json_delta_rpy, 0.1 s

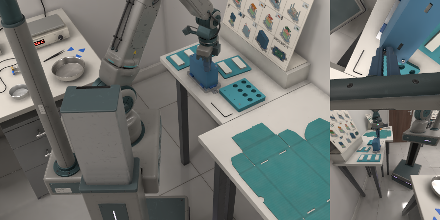R 382 -306 914, 0 0 -100, 91 -41 0, 5. Base. Camera -835 -233 1899, 71 6 -70, 2 -100 -6

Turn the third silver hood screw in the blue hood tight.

{"arm": {"position": {"x": 0.0, "y": 0.1, "z": 0.0}, "rotation": {"roll": -0.3, "pitch": -0.3, "yaw": -12.0}, "grip": 0.00}}
